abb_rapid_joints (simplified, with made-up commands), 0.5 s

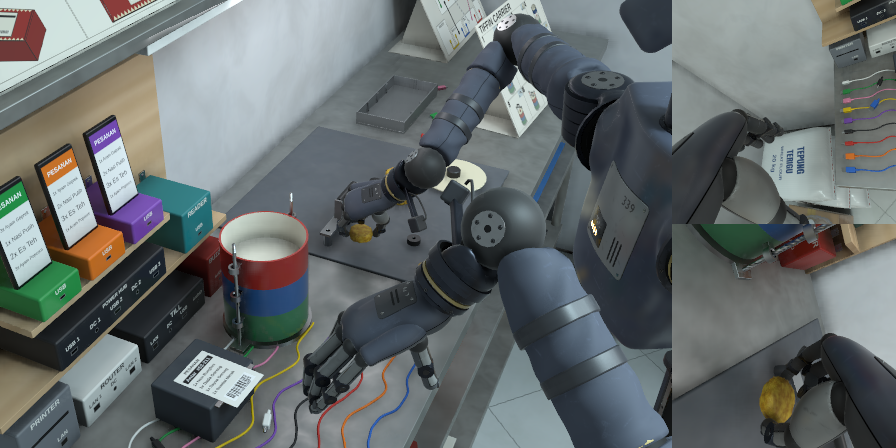R joints 84 87 -123 126 13 -60 67, 398 -449 59, -2 -42 -91, 100 -5 0, 28, tips 15 17 124, 15 76 125, 6 44 70, -10 41 62, -21 40 56. L joints 76 61 -42 123 72 -102 50, 475 270 375, 0 0 -100, -100 0 0, 96, tips 15 12 123, 21 -106 124, 4 -106 125, -13 -107 122, -28 -104 102. Torso joints 784. Base. Camera 575 861 973, -8 -82 -56, -100 8 2
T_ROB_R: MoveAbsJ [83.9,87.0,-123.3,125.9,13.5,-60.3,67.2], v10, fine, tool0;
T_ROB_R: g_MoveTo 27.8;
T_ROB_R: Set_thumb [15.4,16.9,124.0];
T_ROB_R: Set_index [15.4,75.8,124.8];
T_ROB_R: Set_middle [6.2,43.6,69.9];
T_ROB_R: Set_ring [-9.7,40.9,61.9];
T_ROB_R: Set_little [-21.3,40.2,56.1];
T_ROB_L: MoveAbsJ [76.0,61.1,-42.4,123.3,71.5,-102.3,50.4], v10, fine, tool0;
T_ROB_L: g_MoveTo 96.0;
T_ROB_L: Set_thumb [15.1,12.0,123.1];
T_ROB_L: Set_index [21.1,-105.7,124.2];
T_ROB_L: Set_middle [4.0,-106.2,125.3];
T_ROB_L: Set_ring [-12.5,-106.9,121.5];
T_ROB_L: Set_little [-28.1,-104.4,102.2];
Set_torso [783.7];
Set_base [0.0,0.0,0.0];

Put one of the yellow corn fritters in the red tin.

T_ROB_R: MoveAbsJ [84.8,88.3,-122.1,127.1,15.3,-60.9,64.9], v20, fine, tool0;
T_ROB_R: g_MoveTo 12.9;
T_ROB_R: Set_thumb [14.8,19.2,124.5];
T_ROB_R: Set_index [14.9,73.5,125.3];
T_ROB_R: Set_middle [6.2,43.5,70.5];
T_ROB_R: Set_ring [-9.8,41.1,61.9];
T_ROB_R: Set_little [-21.0,40.2,56.1];
